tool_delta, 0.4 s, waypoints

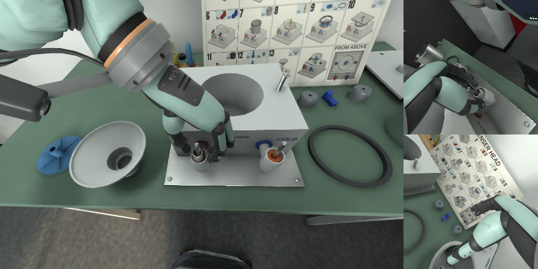R 350 66 167, 0 100 0, -29 0 96, 81, tips 13 -10 103, 18 89 104, 3 90 105. L -18 184 99, -6 100 -6, -97 -5 22, 25, tips 13 -21 104, 20 -59 106, 5 -58 106. Base. Camera 285, -6 83 56, 100 7 0

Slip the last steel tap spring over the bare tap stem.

R501499499500500500500t500500500i500500500m500500500 L501500499505503439500t500500500i500500500m500500500 B500500500
